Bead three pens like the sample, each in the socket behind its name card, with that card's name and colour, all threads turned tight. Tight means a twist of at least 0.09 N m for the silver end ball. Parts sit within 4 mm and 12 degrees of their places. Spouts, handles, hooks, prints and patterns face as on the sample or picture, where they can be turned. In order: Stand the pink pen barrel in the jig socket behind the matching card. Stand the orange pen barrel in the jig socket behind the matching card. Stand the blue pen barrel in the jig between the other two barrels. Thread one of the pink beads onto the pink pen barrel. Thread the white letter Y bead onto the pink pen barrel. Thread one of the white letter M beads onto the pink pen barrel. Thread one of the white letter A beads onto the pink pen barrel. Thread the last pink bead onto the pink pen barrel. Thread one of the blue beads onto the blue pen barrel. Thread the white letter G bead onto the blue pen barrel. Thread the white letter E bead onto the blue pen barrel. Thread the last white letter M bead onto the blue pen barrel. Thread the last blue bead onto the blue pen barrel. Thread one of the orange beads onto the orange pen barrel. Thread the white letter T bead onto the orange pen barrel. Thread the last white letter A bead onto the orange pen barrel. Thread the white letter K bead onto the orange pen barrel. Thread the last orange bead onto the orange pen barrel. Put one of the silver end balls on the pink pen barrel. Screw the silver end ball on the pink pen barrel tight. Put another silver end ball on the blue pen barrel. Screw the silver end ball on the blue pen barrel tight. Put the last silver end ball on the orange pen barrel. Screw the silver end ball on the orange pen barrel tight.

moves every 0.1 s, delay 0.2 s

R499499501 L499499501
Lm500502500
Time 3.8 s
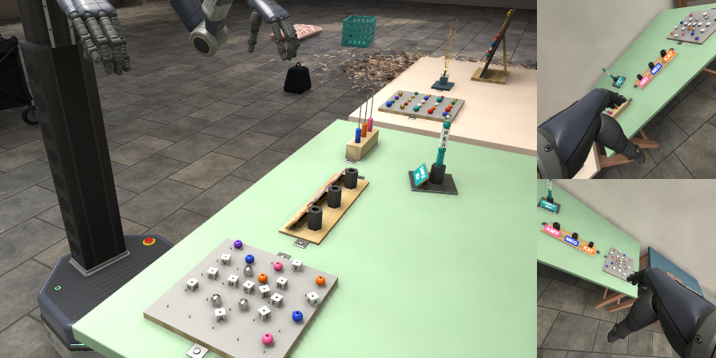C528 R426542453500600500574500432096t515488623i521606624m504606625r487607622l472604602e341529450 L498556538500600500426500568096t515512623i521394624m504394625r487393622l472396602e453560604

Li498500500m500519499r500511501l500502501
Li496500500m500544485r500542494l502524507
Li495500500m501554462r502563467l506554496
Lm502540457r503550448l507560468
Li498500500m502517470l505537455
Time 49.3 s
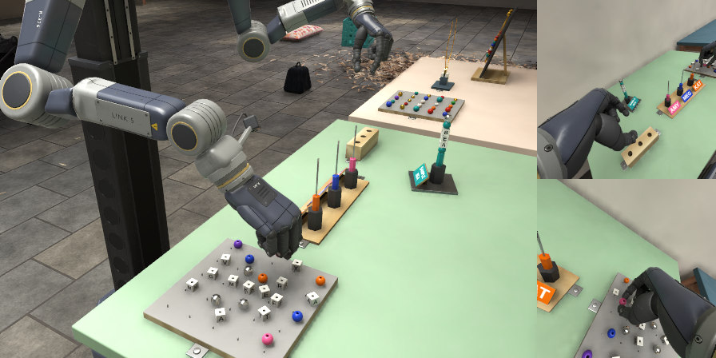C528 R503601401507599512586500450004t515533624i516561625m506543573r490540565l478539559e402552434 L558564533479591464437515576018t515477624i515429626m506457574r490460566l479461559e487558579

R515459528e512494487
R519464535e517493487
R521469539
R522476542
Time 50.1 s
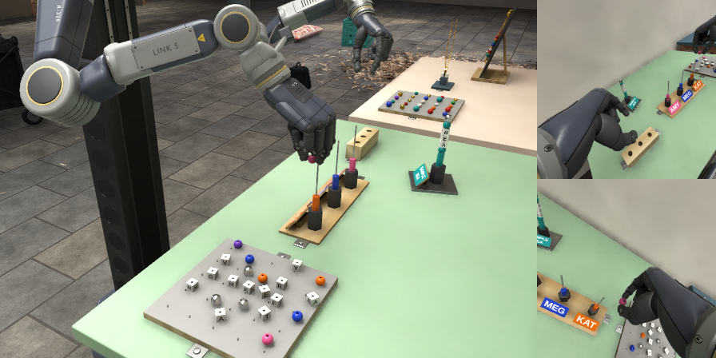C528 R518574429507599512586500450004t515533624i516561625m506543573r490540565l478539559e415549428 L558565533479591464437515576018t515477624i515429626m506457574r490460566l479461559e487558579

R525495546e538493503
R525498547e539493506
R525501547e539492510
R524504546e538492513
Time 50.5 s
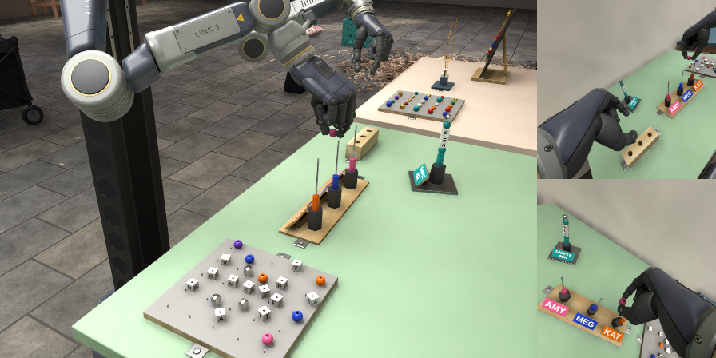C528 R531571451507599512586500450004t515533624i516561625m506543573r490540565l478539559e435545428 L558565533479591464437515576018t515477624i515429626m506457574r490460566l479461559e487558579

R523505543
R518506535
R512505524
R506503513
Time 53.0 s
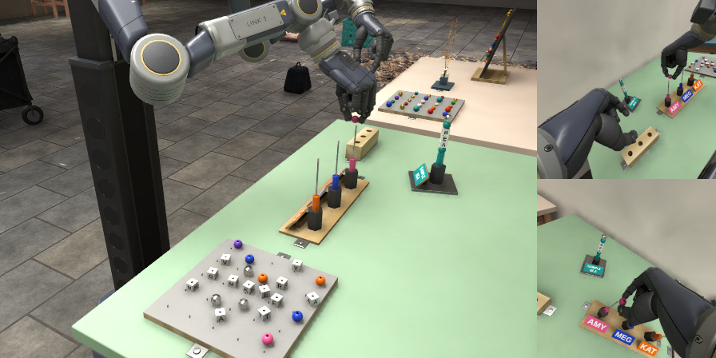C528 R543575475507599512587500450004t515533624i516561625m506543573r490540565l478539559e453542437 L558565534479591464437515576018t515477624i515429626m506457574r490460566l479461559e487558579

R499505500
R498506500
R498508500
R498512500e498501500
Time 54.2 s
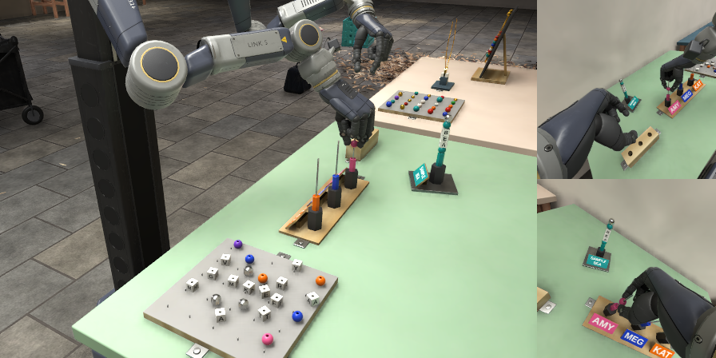C528 R544590476507599512587500450004t515533624i516561625m506543573r490540565l478539559e450545440 L558565534479591464437515576018t515477624i515429626m506457574r490460566l479461559e487558579

R499506499
hold
hold
hold
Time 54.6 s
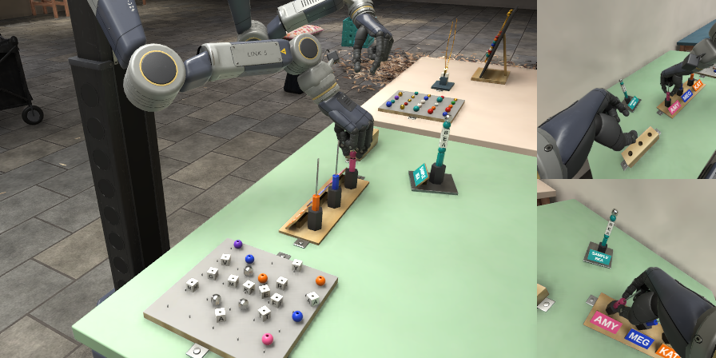C528 R544596476507599512587500450004t515533624i516561625m506543573r490540565l478539559e449546441 L558565534479591464437515576018t515477624i515429626m506457574r490460566l479461559e487558579

R498499499500499500500r500500499
R498498499500498500500t500501500i500499500
R499494500t500499500i500501500r500500501
R498487499500499500500t500498500i500502500r500500501e504495494
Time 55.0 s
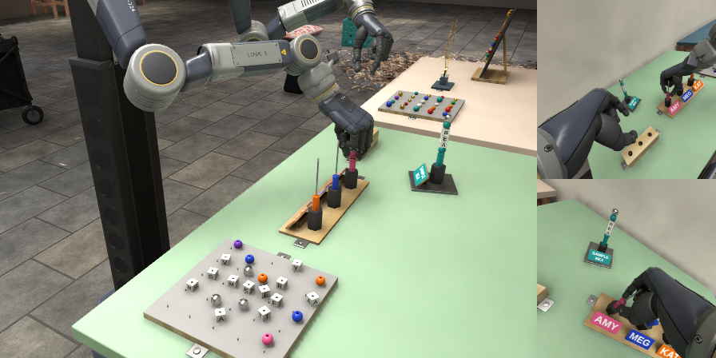C528 R544596476507599512587500450004t515533624i516561625m506543573r490540565l478539559e449546441 L558565534479591464437515576018t515477624i515429626m506457574r490460566l479461559e487558579

R496475496t500496500i500504500
R493465490500499500500
R486464479500499500500m500500501
R478468468500498500500i499501500l500500501e479499480
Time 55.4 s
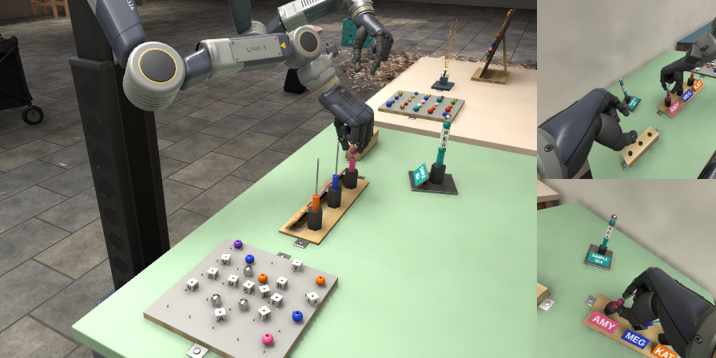C528 R543590475507599512588500452007t515531624i516563626m506543573r490540565l478539559e450545439 L558565534479591464436515576018t515477624i515429626m506457574r490460566l479461559e487558579

R474475460t500499500e472501479
R473482456500498500500m500500501e468502482
R473489455l501500500
R473493454500498501500
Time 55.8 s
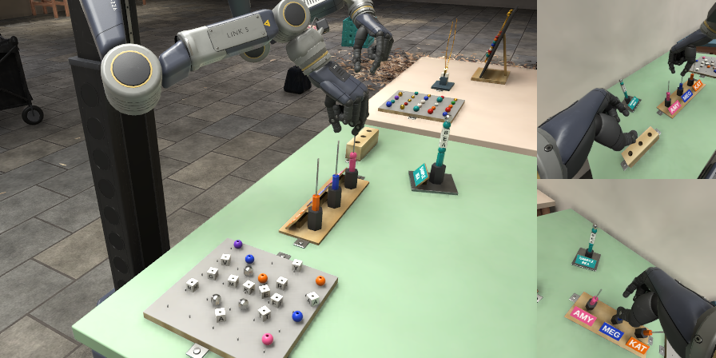C528 R536577462507599512589500454010t515529624i515565626m507543574r490540565l478539559e441545431 L558565534479591464437515576018t515477624i515429626m506457574r490460566l479461559e487558579

R474498454500498501500
R475503453500498500500e466501493
R476507452500498500500
R477511452
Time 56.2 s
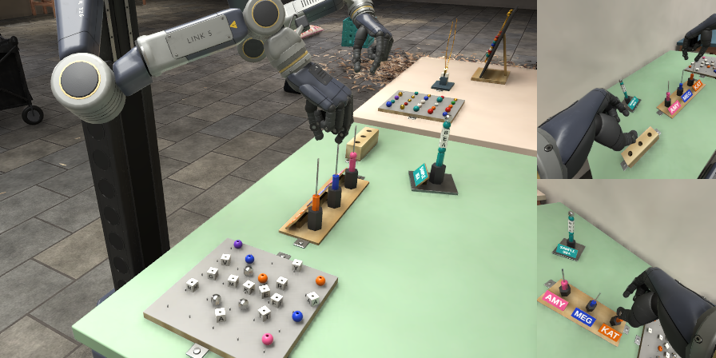C528 R525574442506599512590500456011t515528624i515565626m507543574r490540566l479539559e425547427 L558565533479591464437515576018t515477624i515429626m506457574r490460566l479461559e487558579

R480517454500499500500
R482522455500498500500e480498498
R484527458e484497497
R487532461499499500500
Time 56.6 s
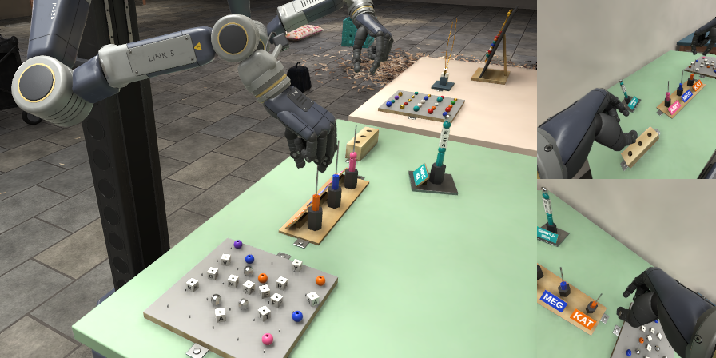C528 R516579422506599513591500458011t515528624i515565626m507543574r490540566l479539559e412548426 L558564533479591464437515576018t515477624i515429626m506457574r490460566l479461559e487558579

R491539469500498500500
R494542477500498500500
R497536487
R498527495
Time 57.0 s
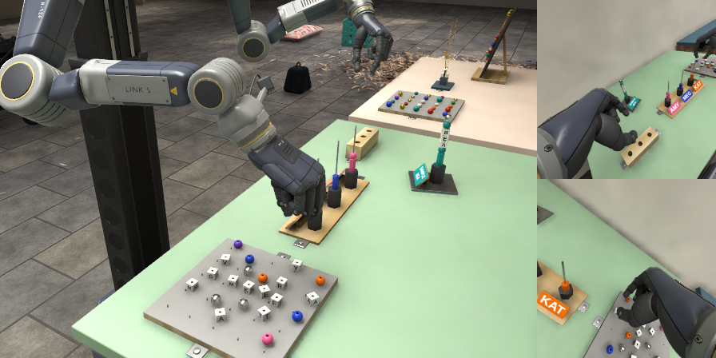C528 R511593405505599513592500461011t515528624i515565626m507543574r490540566l479539559e408547426 L558564533479591464437515576018t515477624i515429626m506457574r490460566l479461559e487558579

R499516500
R499507501
hold
hold
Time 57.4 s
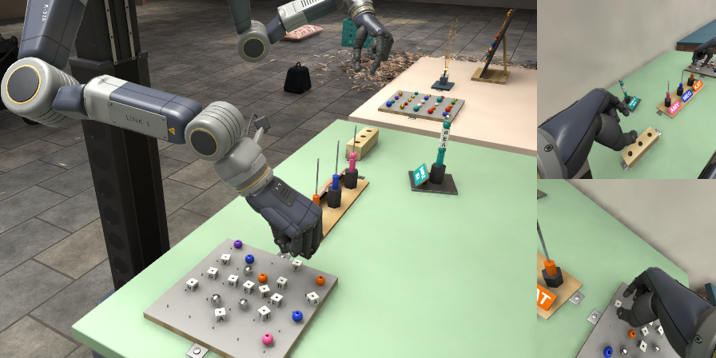C528 R510605401505599513592500462011t515528624i515565626m507543574r490540566l479539559e409549427 L558564533479591464437515576018t515477624i515429626m506457574r490460566l479461559e487558579

hold
hold
hold
R500499501
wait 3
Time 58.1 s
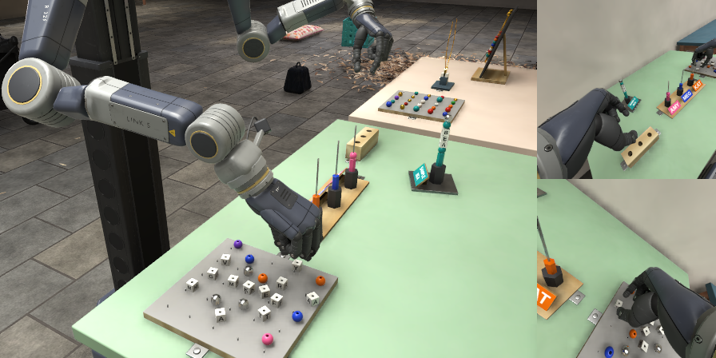C528 R510606401505599513592500461011t515528624i515565626m507543574r490540566l479539559e409549428 L558564533479591464437515576018t515477624i515429626m506457574r490460566l479461559e487558579

R500504500
R501509501
R500511501
R499510501e502499499
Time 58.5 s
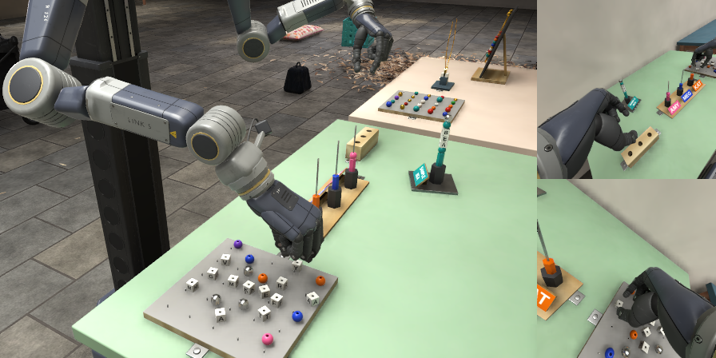C528 R510607401505599513592500461011t515528624i515565626m507543574r490540566l479539559e409549428 L558564533479591464437515576018t515477624i515429626m506457574r490460566l479461559e487558579

R499508501
R499505500
hold
hold
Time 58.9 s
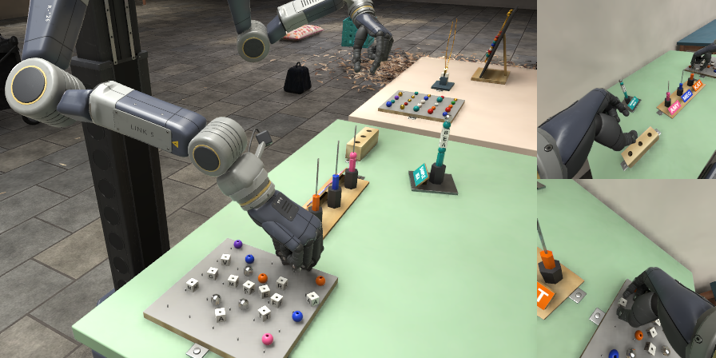C528 R510612401505599513592500462011t515528624i515565626m507543574r490540566l479539559e410549428 L558564533479591464437515576018t515477624i515429626m506457574r490460566l479461559e487558579

hold
Rt500505500i500494500
hold
Rt500505500i501494500
Rt500505500i501494500
Rt500501499i500498499
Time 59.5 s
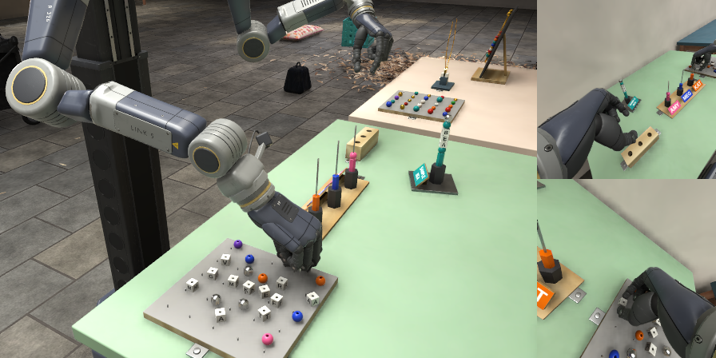C528 R511612401505599513592500461006t515532624i515561626m507543574r490540566l479539559e410549428 L558565533479591464437515576018t515477624i515429626m506457574r490460566l479461559e487558579

Rt500502499i500497499m500500499l500500499
Rm500500498r500500499
Rr500500498l500500498
Rm500500498
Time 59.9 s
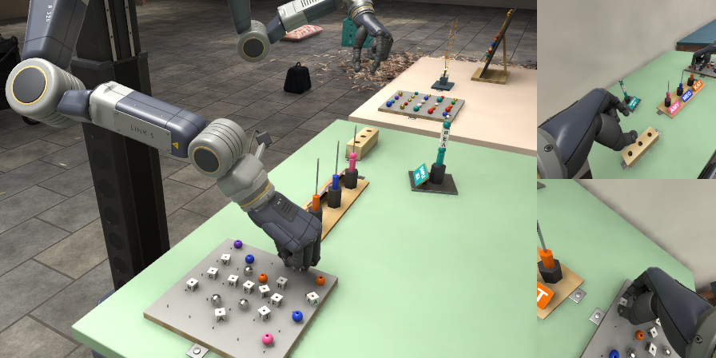C528 R510612401505599513592500461004t515532624i516559626m507543574r490540565l479539559e410549428 L558564533479591464437515576018t515477624i515429626m506457574r490460566l479461559e487558579

hold
hold
R499496501
R499491501
R500483500
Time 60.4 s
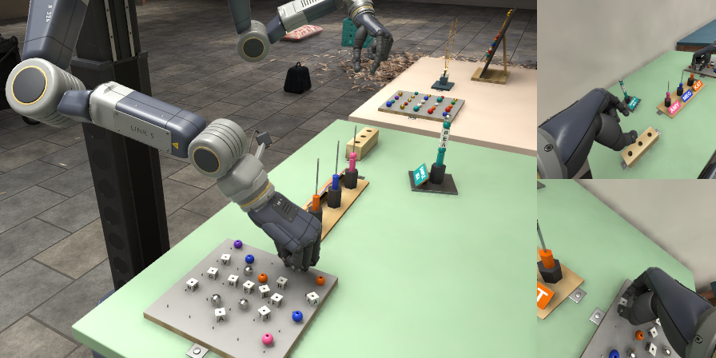C528 R510612401505599513592500461004t515532624i516559626m507544572r490540564l479539557e410549428 L558564533479591464437515576018t515477624i515429626m506457574r490460566l479461559e487558579

R500475501
R501465505
R504456511e499493490
R508455519500499500500e503492488
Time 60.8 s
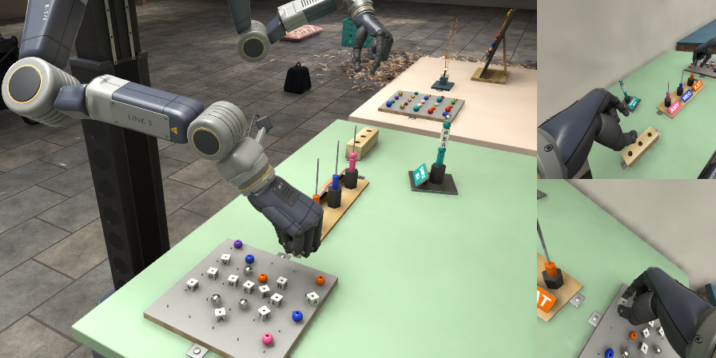C528 R511603402505599513592500461004t515532624i516559626m507544572r490540564l479539557e409548427 L558564533479591464437515576018t515477624i515429626m506457574r490460566l479461559e487558579

R512459527e509493491
R515464533500499500500e514495493
R517469538e518495494
R518475541500499500500
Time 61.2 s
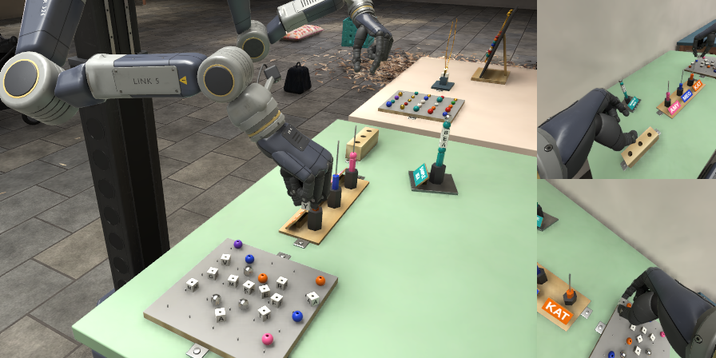C528 R515585411505599513593500462004t515532624i516559626m507544572r490540564l479539557e410546424 L558564533479591464437515576018t515477624i515429626m506457574r490460566l479461559e487558579

R519479543
R520484545
R521488545500499500500e531495499
R521491546e532494501
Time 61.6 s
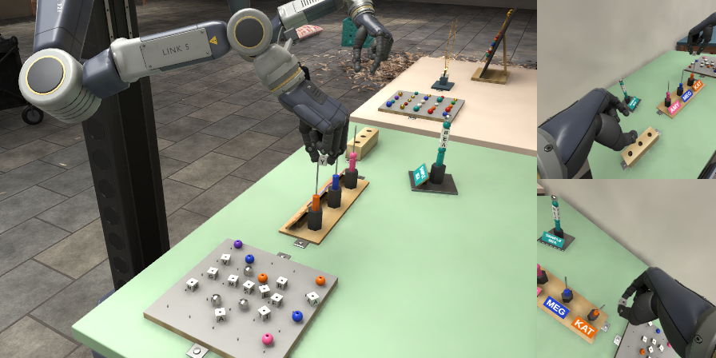C528 R523575429505599513593500463004t515532624i516559626m507544572r490540564l479539557e419545422 L558565533479591464437515576018t515477624i515429626m506457574r490460566l479461559e487558579

R521494546e533495505
R521498546501499500500e533496508
R521500546e533495511
R520502545500499499500e532495513
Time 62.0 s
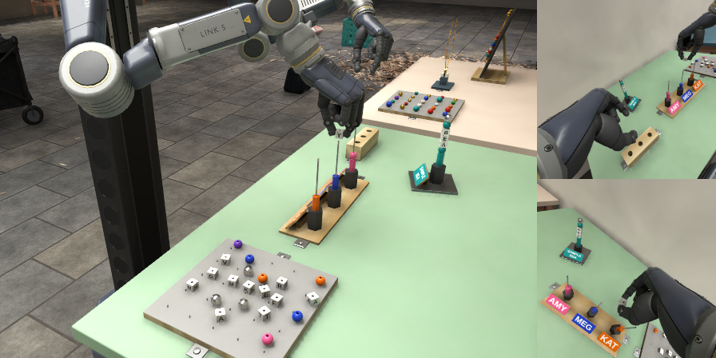C528 R533571449505599513593500464004t515532624i516559626m507544572r490540564l479539557e433543423 L558565533479591464437515576018t515477624i515429626m506457574r490460566l479461559e487558579

R518505542e530495515
R514506533
R509504523
R504503512
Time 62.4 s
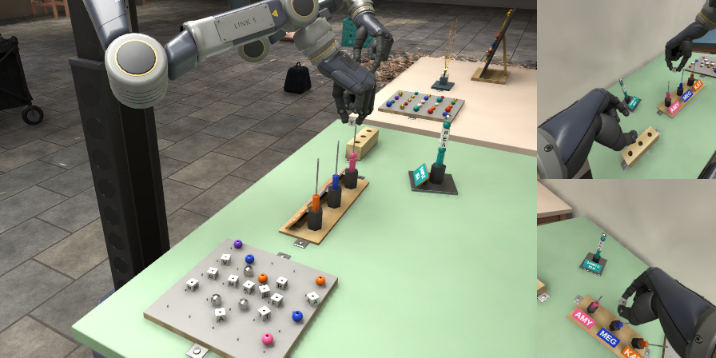C528 R542573469505599513594500465004t515532624i516559626m507544572r490540564l479539557e449540431 L558565534479591464437515576018t515477624i515429626m506457574r490460566l479461559e487558579

R501501505
R500500501
hold
hold
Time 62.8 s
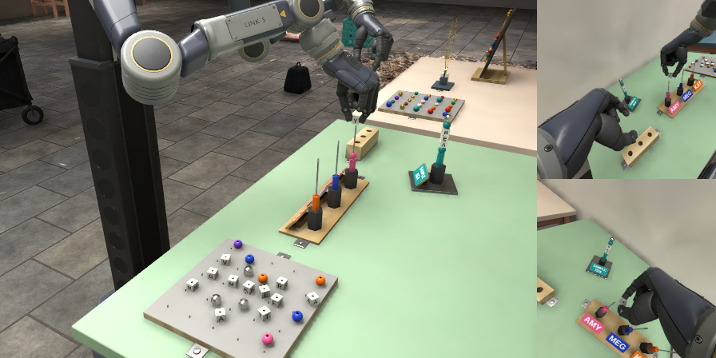C528 R544574473505599513594500465004t515532624i516559626m507544572r490540564l479539557e451540432 L558565534479591464437515576018t515477624i515429626m506457574r490460566l479461559e487558579

R498499500500499500500
hold
hold
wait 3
R498500499
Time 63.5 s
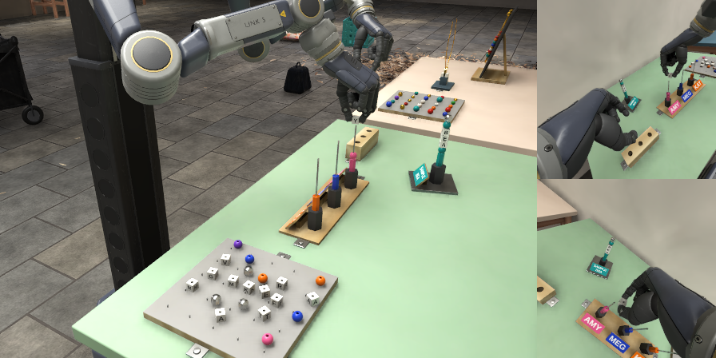C528 R544574473505599513594500466004t515532624i516559626m507544572r490540564l479539557e451540432 L558565534479591464437515576018t515477624i515429626m506457574r490460566l479461559e487558579

hold
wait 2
R500500504500503500500
R501501507500504500500
R501502507500504500500
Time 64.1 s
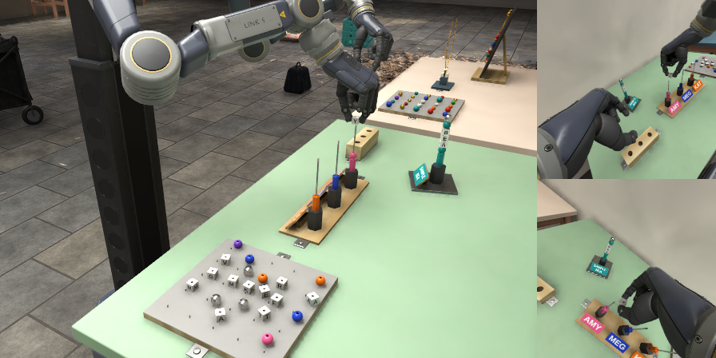C528 R543574473505599513594500466004t515532624i516559626m507544572r490540564l479539557e451540432 L558565534479591464437515576018t515477624i515429626m506457574r490460566l479461559e487558579

R501503505500503500500
R500504503
R499505500
R498506499
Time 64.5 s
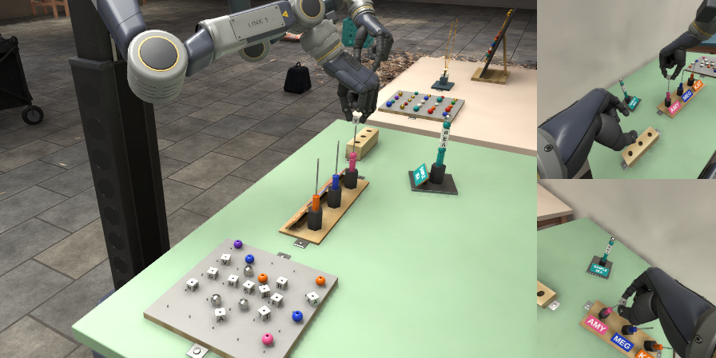C528 R544576475505599513592500461004t515532624i516559626m507544572r490540564l479539557e453540435 L558565534479591464437515576018t515477624i515429626m506457574r490460566l479461559e487558579

R498508499
R499510500
R499512500
R499513500
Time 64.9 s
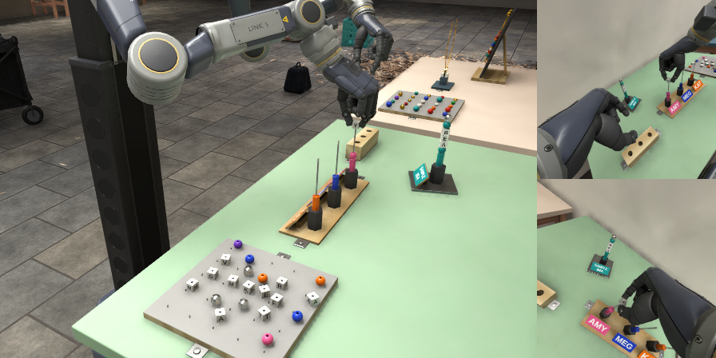C528 R544579475505599513592500461004t515532624i516559626m507544572r490540564l479539557e452541435 L558565534479591464437515576018t515477624i515429626m506457574r490460566l479461559e487558579

R498514500e498502500
R498514500
R499513499
R499513499
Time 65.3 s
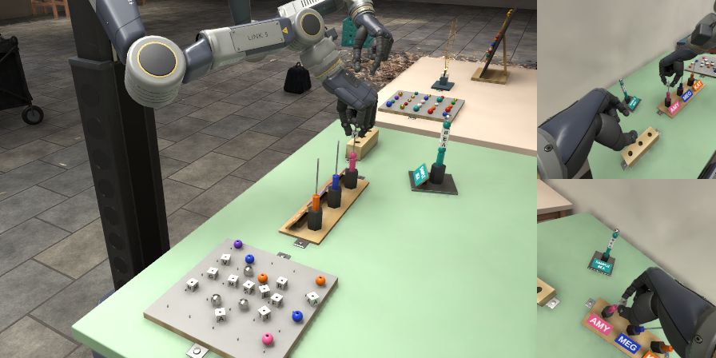C528 R544585476505599513592500461004t515532624i516559626m507544572r490540564l479539557e451543436 L558565534479591464436515576018t515477624i515429626m506457574r490460566l479461559e487558579

R498513500
R498510500
R499505500
R499502500
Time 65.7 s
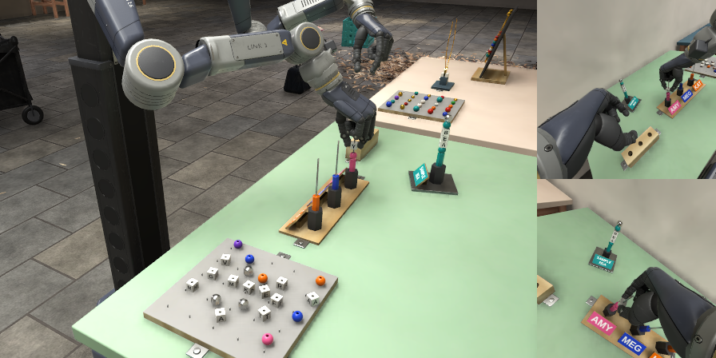C528 R544591475505599513592500461004t515532624i516559626m507544572r490540564l479539557e450544437 L558565534479591464437515576018t515477624i515429626m506457574r490460566l479461559e487558579

hold
hold
hold
Rt501501500i500499500
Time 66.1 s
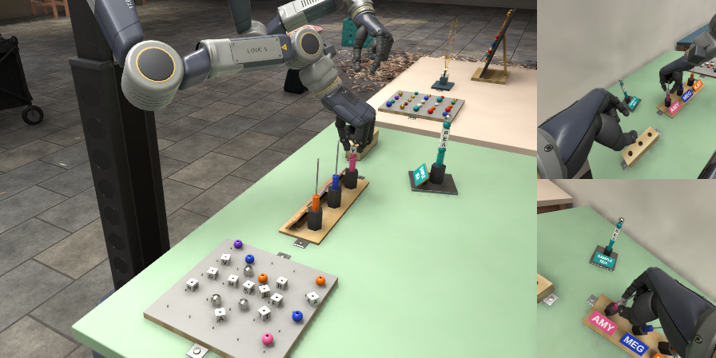C528 R544592476505599513592500461004t515532624i516559626m507544572r490540564l479539557e449545438 L558565534479591464437515576018t515477624i515429626m506457574r490460566l479461559e487558579

Rt500501500i500499500
Rt500498500i500501500
Rt500497500i500503500
Rt500496500i500505500
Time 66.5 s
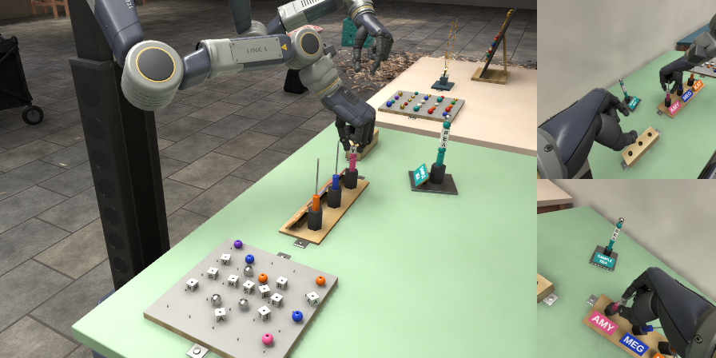C528 R544592476505599513592500461004t515532625i516559626m507544572r490540564l479539557e449545438 L558565534479591464437515576018t515477624i515429626m506457574r490460566l479461559e487558579

Rt500496500i499507500m500500501r500500501l500500501
Rt500499500i499505500m500500502
Rr500500502l500500502
Ri500500499
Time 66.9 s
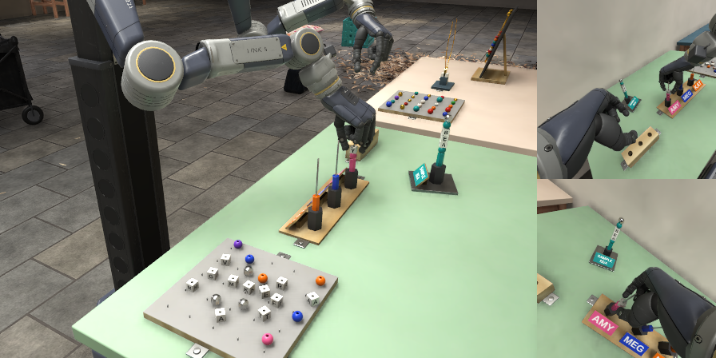C528 R544592476505599513592500461011t515528625i515565626m507544572r490540564l479539558e449545438 L558565534479591464437515576018t515477624i515429626m506457574r490460566l479461559e487558579

hold
R499495500m500500501
R499487500
R497475498
R494462494500501500500e503491489
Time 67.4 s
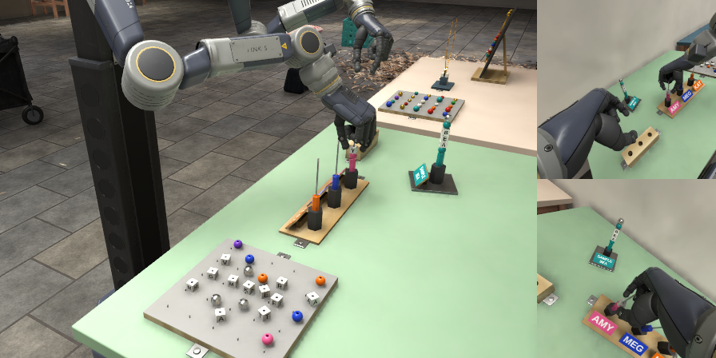C528 R544591476505599513592500460011t515528625i515565625m507544574r490540566l479539559e450544438 L558565534479591464437515576018t515477624i515429626m506457574r490460566l479461559e487558579

R487457486500502500500e498491485
R477462476500502500500e486497483
R469474467500502500500e473504483
R464486462500502500500e464508485
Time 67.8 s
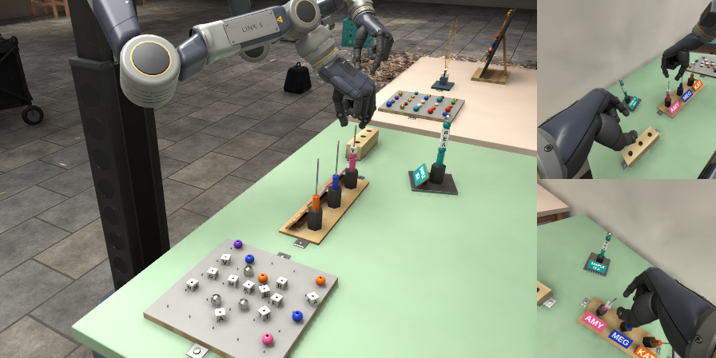C528 R541575471506599512591500459011t515528625i515565625m507544574r490540566l479539559e450542434 L559565534479591464437515576018t515477624i515429626m506457574r490460566l479461559e487558579

R463494460500502500500e458511490
R462501459500502501500e454512495
R463506460500503501500e453512501
R463509461e453511506
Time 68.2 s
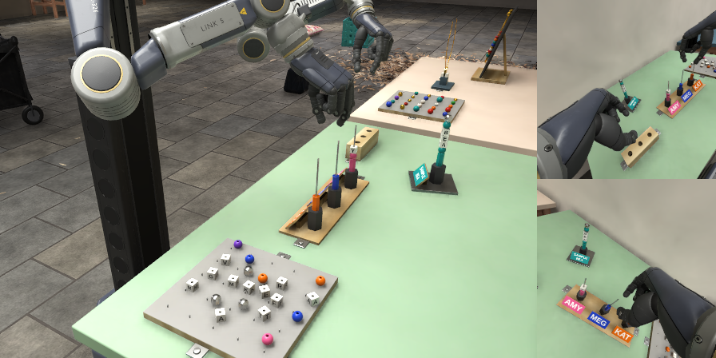C528 R526570455507599512590499456011t515528625i515565625m507544574r490540566l479539559e434545427 L558564533479591464437515576018t515477624i515429626m506457574r490460566l479461559e487558579

R463510461500502500500e454510509
R464512460500502500500e456508512
R464514460500503500500e459505514
R464516460
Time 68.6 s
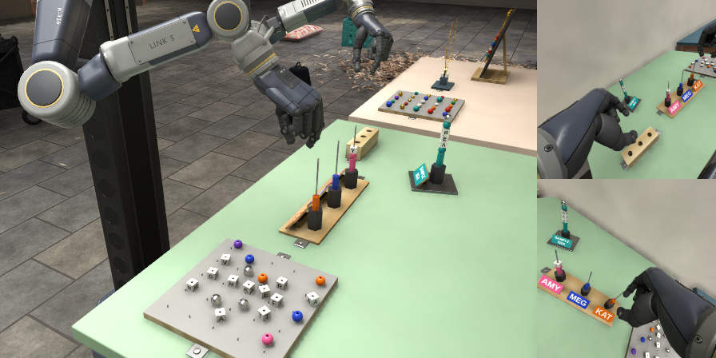C528 R511574437507599512588499453011t515528625i515565625m507544574r490540566l479539559e413550429 L558565533479591464436515576018t515477624i515429626m506457574r490460566l479461559e487558579

R464517461500502501500
R464517461500503501500
R465519462500503500500e470494508
R465520462500502500500e472492505
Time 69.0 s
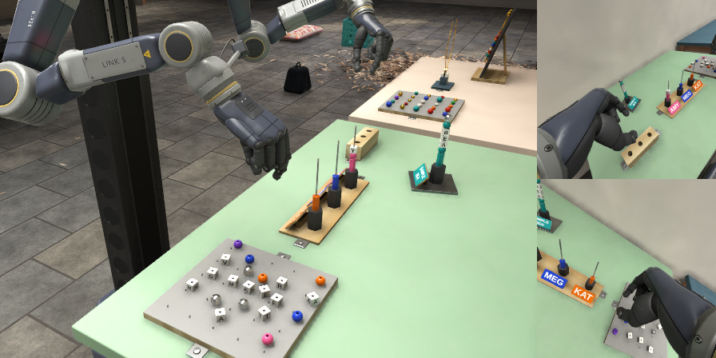C528 R496581420507599512587500450011t515528625i515565625m507544574r490540566l479539559e396552436 L558564533479591464437515576018t515477624i515429626m506457574r490460566l479461559e487558579

R465521462500502501500e477492504
R466522463500503500500e480492503
R467525465
R469527467500502500500
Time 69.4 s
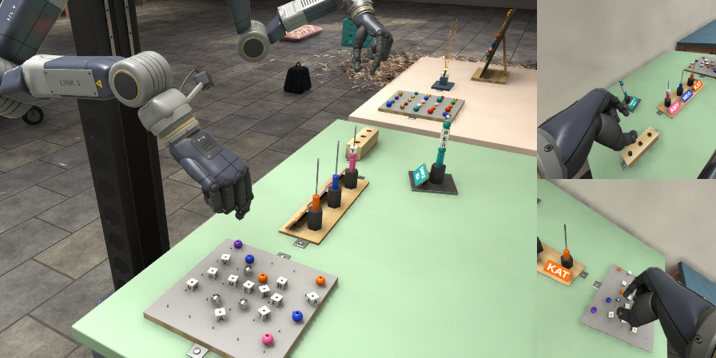C528 R481590403507599512585500447011t515528625i515565625m507544574r490540566l479539559e384549439 L558564533479591464437515576018t515477624i515429626m506457574r490460566l479461559e487558579

R475527473499502500500
R483524482499502500500
R491518492
R497510498
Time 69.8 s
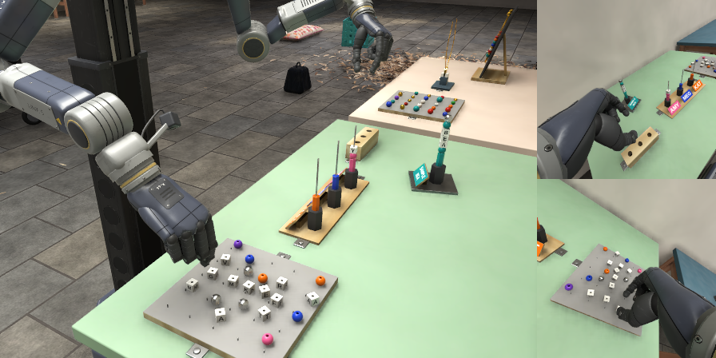C528 R470602390508599511583500444011t515528625i515565625m507544574r490540566l479539559e378547440 L558564533479591464437515576018t515477624i515429626m506457574r490460566l479461559e487558579

R500504500
R500501501
hold
hold
